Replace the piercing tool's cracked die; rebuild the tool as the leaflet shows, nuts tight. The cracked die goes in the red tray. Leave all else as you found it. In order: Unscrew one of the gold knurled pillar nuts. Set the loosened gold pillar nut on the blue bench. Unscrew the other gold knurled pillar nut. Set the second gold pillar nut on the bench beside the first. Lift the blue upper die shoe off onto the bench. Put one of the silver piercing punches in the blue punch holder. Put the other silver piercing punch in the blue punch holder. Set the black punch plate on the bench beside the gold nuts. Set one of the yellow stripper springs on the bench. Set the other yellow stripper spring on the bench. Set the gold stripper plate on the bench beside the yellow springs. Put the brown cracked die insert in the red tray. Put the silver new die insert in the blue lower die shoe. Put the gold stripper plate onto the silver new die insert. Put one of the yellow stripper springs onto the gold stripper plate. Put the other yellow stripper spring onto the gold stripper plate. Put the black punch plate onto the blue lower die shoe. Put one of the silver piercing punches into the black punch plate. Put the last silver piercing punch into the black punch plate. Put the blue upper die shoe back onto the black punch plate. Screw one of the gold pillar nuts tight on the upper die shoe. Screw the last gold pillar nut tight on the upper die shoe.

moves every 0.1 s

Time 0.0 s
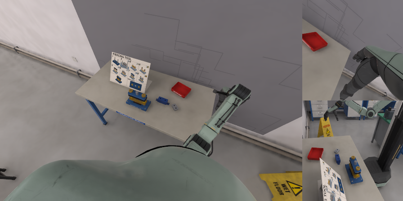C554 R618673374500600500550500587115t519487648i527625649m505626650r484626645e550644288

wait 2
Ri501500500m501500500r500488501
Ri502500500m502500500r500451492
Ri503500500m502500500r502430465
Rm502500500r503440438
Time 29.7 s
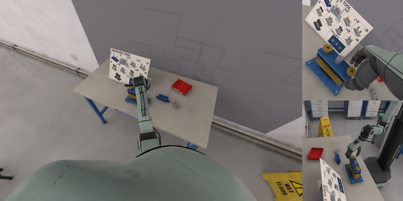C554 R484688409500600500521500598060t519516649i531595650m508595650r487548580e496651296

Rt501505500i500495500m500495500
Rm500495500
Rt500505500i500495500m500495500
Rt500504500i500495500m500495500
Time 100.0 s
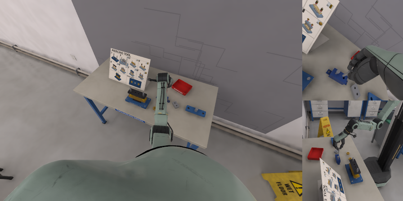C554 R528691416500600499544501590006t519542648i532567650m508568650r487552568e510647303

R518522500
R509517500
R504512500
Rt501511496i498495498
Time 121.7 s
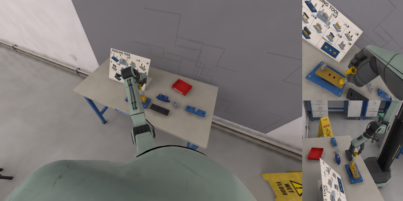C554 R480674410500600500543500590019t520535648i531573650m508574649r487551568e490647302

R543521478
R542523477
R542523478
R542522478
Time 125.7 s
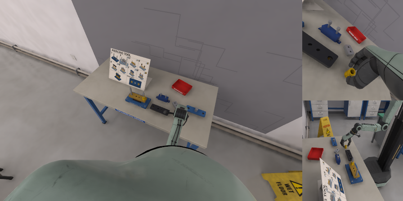C554 R552717371500600501543499590037t519527648i531583650m508583649r487550571e511665261

R498467501t501496500r500499506
R493461504t500500501r500499506
R486459508r500499505
R476461514r500499504
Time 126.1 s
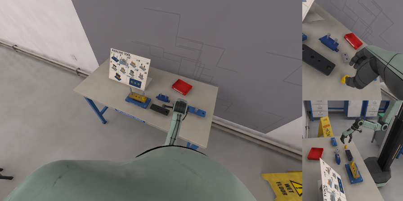C554 R548700374500600501543499590043t519525649i531587650m508587650r487549578e511664264

R468466519
R462472522
R459476523r500500501
R457481523
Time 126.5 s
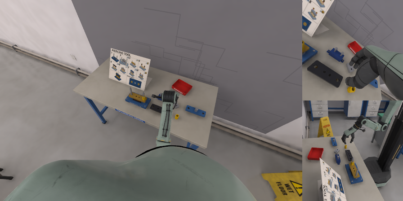C554 R531688383501600501544499590043t519525649i531587650m508587650r487549580e509662273

R456485524
R455487525
R455489525
R455491525
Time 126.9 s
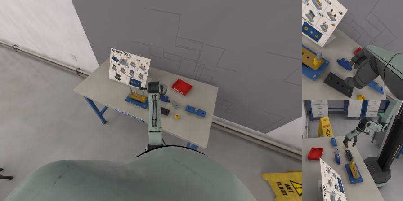C554 R511683394501600501544499590043t519525649i531587650m508587650r487549580e504658283

R455495524
R456500524500500501500
R457506524
R463515520500500500500
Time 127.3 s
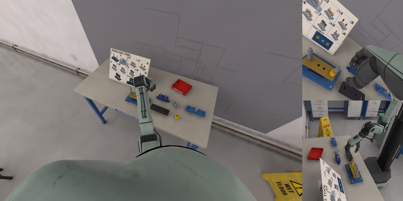C554 R491684405500600500544500590043t519525649i531587650m508587650r487549580e497653294

R470524516
R481532510
R491536505
R498534501
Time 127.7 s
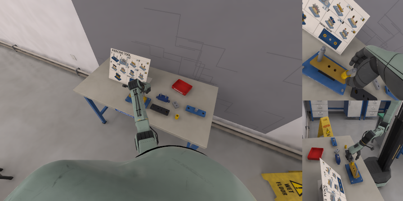C554 R484698409500600499544500590043t519525649i531587650m508587650r487549580e493650297

R501528500
R501520499
R501512499
R501506500
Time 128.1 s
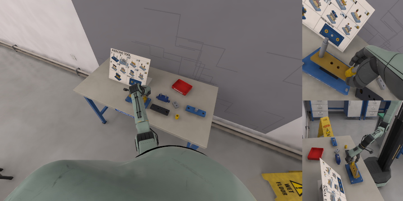C554 R484706409500600500544500590043t519525649i531587650m508587650r487549580e493651296

hold
hold
hold
Rt500505500i500496500m500497500
Rt500506500i500495500m500495500
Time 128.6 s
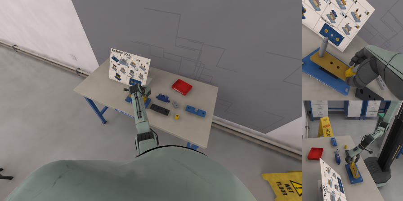C554 R484706409500600500544500590039t519528649i531585650m508585650r487549580e493651296

Rt500506500i500494500
Rt500505500i500494500m500495500
Rt500505500i500494500m500495500
Rt500505500i500494500m500495500
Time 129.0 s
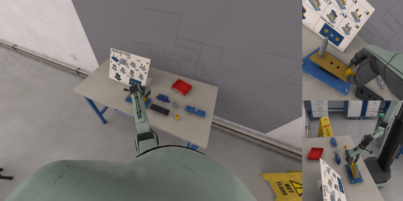C554 R484706409500600500544500590025t519534649i531577650m508579650r487549580e493651296

Rt500505500i500494500m500495500
Rt500500499i500494500m500495500
Ri500499499m500495500
Rt501510498i499496499m500498499r500500499
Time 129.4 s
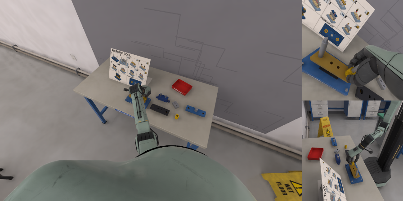C554 R484706409500600500544500590022t519533649i531574650m508574650r487549580e493651296

Rt502519495i499493497m500496497r500500496
hold
Rt501516496m500494498r500500496
R500496500i498492498m500494498r500500497
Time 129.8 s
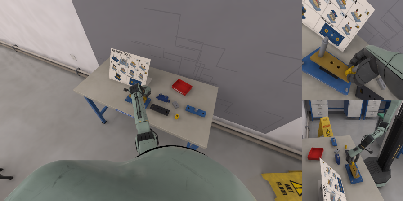C554 R484706409500600500544500590019t519537648i532574650m508576650r487549575e493651296

R500491500r500500497
R500482500r500500497
R500473500r500501497
R500467500t502517495i498491497m500493497r500501497
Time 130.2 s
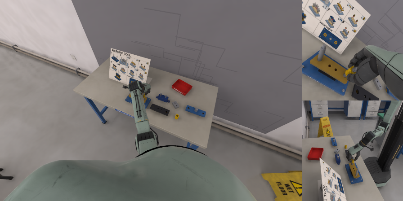C554 R484697409500600501544500590019t519537649i531574650m508576650r487549571e493651296

R500465500t502519495i498490497m500492497r500501497
R500465500t502521493i498489496m500491496r500501497
R500465500
R502468499r500501498
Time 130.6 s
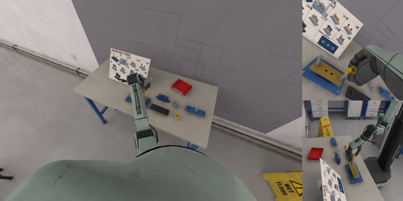C554 R484681409500600501544499590018t519537649i531574650m508576649r487550568e492649298

R505473498t502520494r499501499
R513482494
R523491488
R532502483
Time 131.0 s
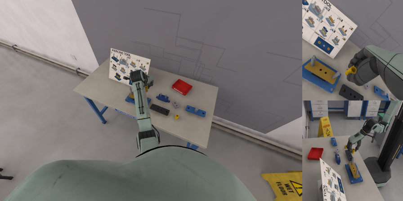C554 R492675405500600500544500590018t519537649i531574650m508576649r486551567e495650298

R539511479
R542518477
R543520477
R543520477
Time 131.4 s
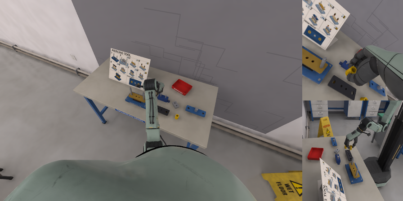C554 R510683395500600500544500590018t519537649i531574650m508576649r486551567e502657287

R543520477
R543521477
R543521477
R543520477
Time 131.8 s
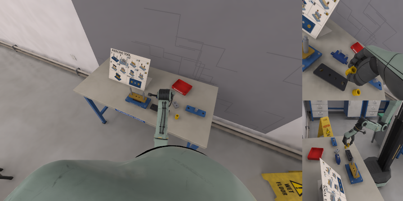C554 R529692384500600500543500590018t519537649i531574650m508576649r486551567e508661276

R543520477
R543520477
R543520477
R543520477
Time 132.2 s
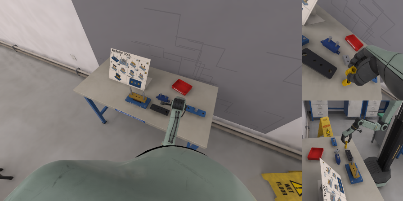C554 R548701374500600500543500590018t519537649i531574650m508576649r486551567e512663267

R543521477
R541520478
R538518479
R532516482
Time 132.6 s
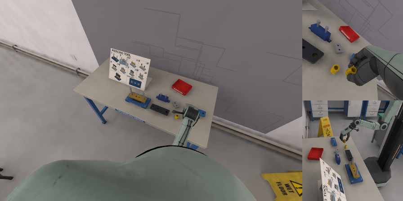C554 R566710364499600500543500590018t519537649i531574650m508576649r486551567e514664262

R525515487
R517513491
R509511495
R503507498t502517495i498491497m500492497
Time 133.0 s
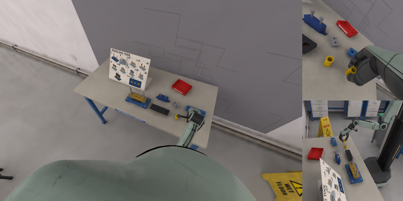C554 R572715361500600500544500590018t519537649i531574650m508576649r486551567e516664260

Rt502514497i498492498m500493498
hold
Rt502514496
hold
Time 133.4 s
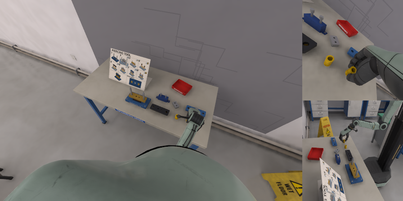C554 R572716361500600500544500590019t520537649i531574650m508576650r486551567e516664260

R500502500
R500504500
R500507500500500501500
R500510500
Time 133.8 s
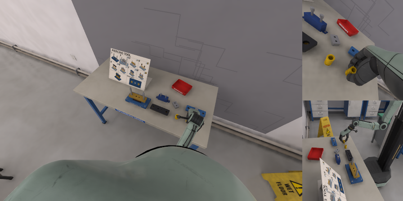C554 R572718361499600500544500590019t520537649i531574650m508575650r486551567e516664260

R500510500
R500507500
R500504500
hold
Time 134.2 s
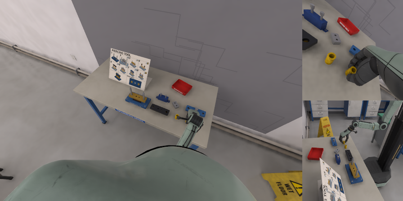C554 R572721361499600500544500590019t520537649i531574650m508575650r486551567e516664260

Rt501517495i499491497m500493497
Rt501515496i499492498m500494497
Rt501517495i498491497m500493497
Rt500508498i499496499m500496499
Rt500499500i499500500m500500501
Ri500501500
Rm500501500
Rt500499500i500501500m500501499
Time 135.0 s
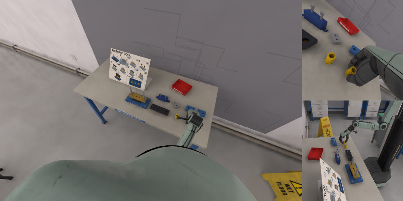C554 R572721361499600500544500590022t520535649i531576650m508577651r486551567e516664260

Ri500501500m500501499
R500498500t500495500i500505500m500505500r500500501
R500492500t500493500i499510500m500509500r500498506
R500481500t500491500i499512500m500511500r501497508
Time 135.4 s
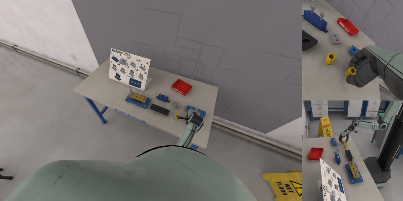C554 R572720361499600500544500590032t520530649i531581650m508582650r486551569e516664260

R500470500t500490500i500511500m500510500r501497508
R498461501t500489500i500510500m500510500r501499506
R495454503t500489500i500510500m500510500r500500504
R490451506t500492500
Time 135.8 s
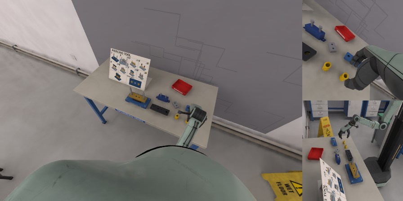C554 R571703361500600501544500590058t519518649i531595650m508595650r487548578e516664262

R484452509m500504500
R477456512r500500501
R471459516
R465464519
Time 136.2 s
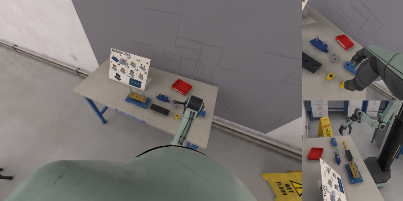C554 R560681367500600501544500590066t519513649i531598650m508599650r487548580e517663268

R461469521
R459475522
R457479524
R456483524
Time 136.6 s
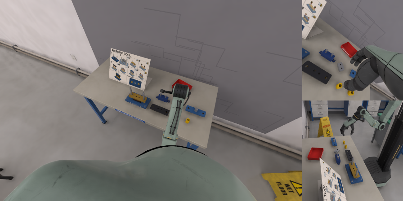C554 R541671378500600500544500590066t519513649i531598650m508599650r487548580e514660277

R455487524
R454489524
R454491524
R454493524
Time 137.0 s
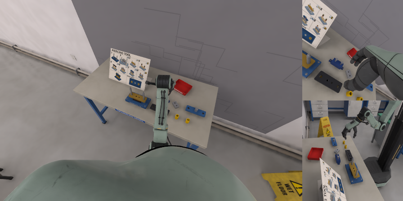C554 R521666388500600500544500590066t519513649i531598650m508599650r487548580e508657287

R454496525
R454498525
R453501524
R454506524
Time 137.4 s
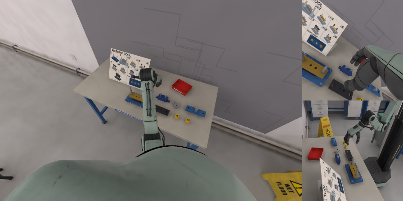C554 R500666400500600499544501590066t519513649i531598650m508599650r487548580e500652296

R455511524
R457516523
R459522522501500500500
R463530519
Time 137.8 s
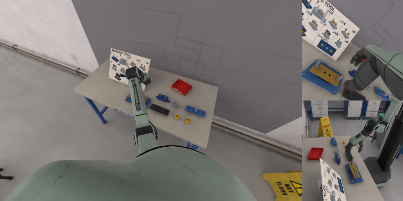C554 R481675410500600499544501590066t519513649i531598650m508599650r487548580e491647302

R468537516
R476543513
R483547510
R489548506
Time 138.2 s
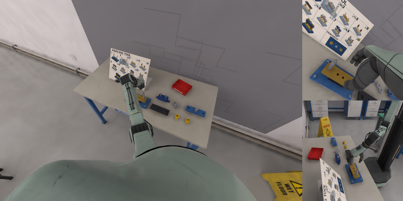C554 R472691415500600499544501590066t519513649i531598650m508599650r487548580e486644304

R494545503
R498540501
R500533500
R501525500
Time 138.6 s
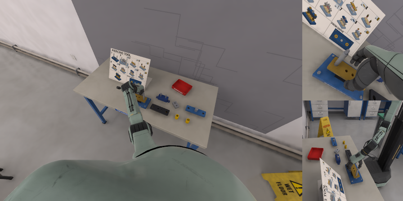C554 R470710416500600500544500590066t519513649i531598650m508599650r487548580e485643305

R501517500
R501510500
hold
hold
hold
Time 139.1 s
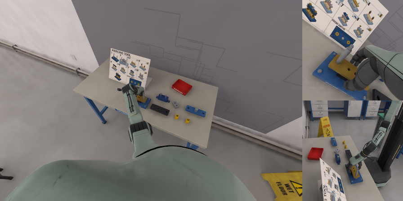C554 R470714416500600500544500590066t519513649i531598650m508599650r487548580e485643306

hold
Rt500504500i500497500m500496500
Rt500505500i500495500m500495500
Rm500495500
Rt500504500i500495500m500495500
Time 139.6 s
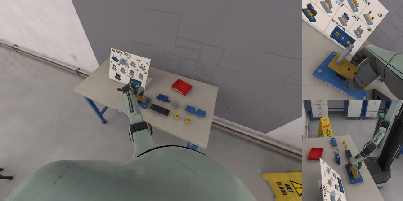C554 R470714416500600500544500590058t520517649i531594650m508595650r487548580e485643306

Rt500504500i500494500m500495500
Rt500504500i500494500m500495500
Rt500500499i500494500m500495500
Rt501512498i499493498m500495498r500500499
R500500499t502526495i499487497m499489497r500500496
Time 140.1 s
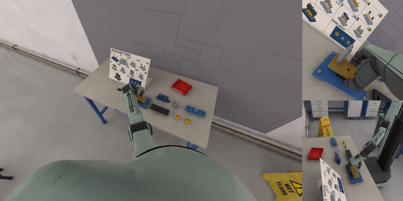C554 R470714416500600500544500590050t520519649i531589650m508589650r487548579e485643306

Rt503537491i498483496m499485495
Rr500500496
Rt503536490i498480496m500483495r500500497
Rr500500497
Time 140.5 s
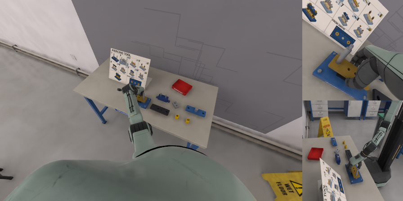C554 R470714416500600500544500590048t520522649i530589650m508589650r487548574e485643306

Rr500501497
Rr500501497
R500496500
R500491500r500501497
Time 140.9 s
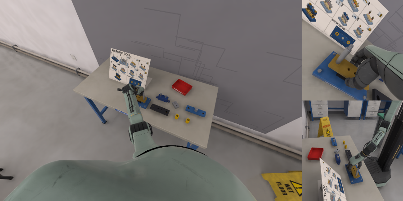C554 R470714416500600500544500590048t520522649i531589650m509589650r487549571e486643305

R500481500
R500468500
R500460500i498480495m499482494r500501498
R500459500
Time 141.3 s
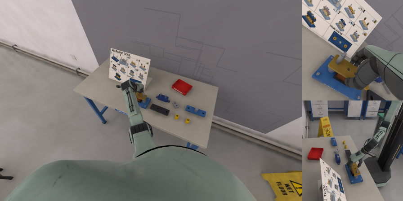C554 R470705416500600500544500590048t520522649i531589650m509589650r487550569e486644304

R500461500
R500462500
R501462499
R503462498
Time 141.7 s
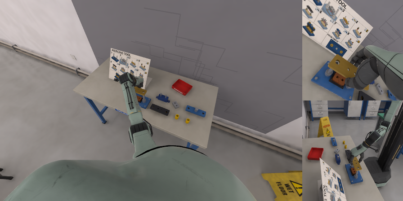C554 R470689416500600500544500590047t520522649i531589650m509589650r487551567e486643305

R511468495
R521477490
R531489483
R540498478
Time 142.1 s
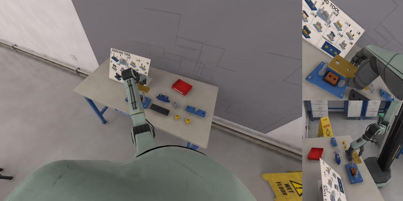C554 R479677411500600501544500590047t520522649i531589650m509589650r487551567e490646302

R546506475
R547510475
R546513476
R545514476
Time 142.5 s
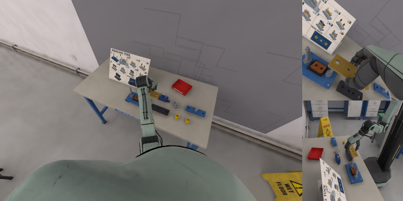C554 R499682401499600501544500590047t520522649i531589650m509589650r487551567e499654291

R545515476
R545514475
R545514475
R545514475
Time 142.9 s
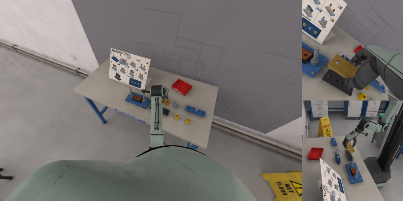C554 R519690390499600500544500590047t520522649i531589650m509589650r487551567e506660279

R545514476
R545514476500500499500
R545514475
R545514475
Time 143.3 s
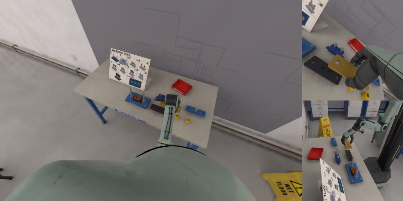C554 R539697379500600500543500590047t520522649i531589650m509589650r487551567e510663269

R544513477
R541513478
R534511481
R526511485
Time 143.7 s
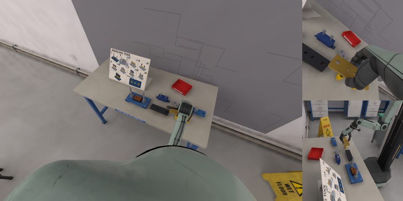C554 R557704369499600500543500590047t520522649i530589650m509589650r487551567e513664263

R518510490
R510508494
R503505497
hold
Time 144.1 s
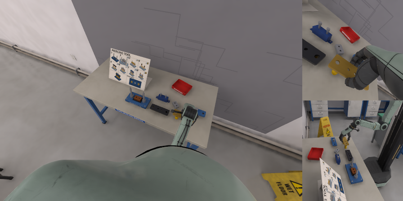C554 R562709366500600500544500590047t520522649i530589650m509589650r487551567e514664261

hold
R500497500
hold
R501500500
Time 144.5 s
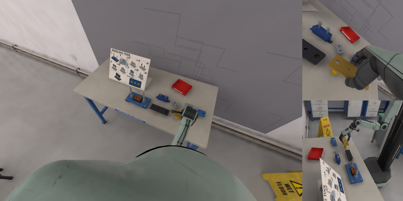C554 R562709366500600500544500590047t520522649i530589650m509589650r487551567e514664261

R501504500
R500509499499499501500
R500512499
R500511500
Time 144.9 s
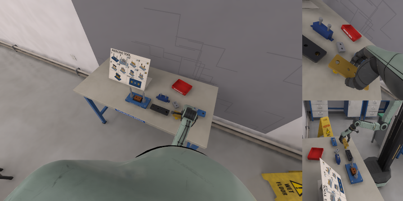C554 R562714366499600499543501590047t520522649i530589650m509589650r487551567e514664261

R499507500
R499503499
hold
hold
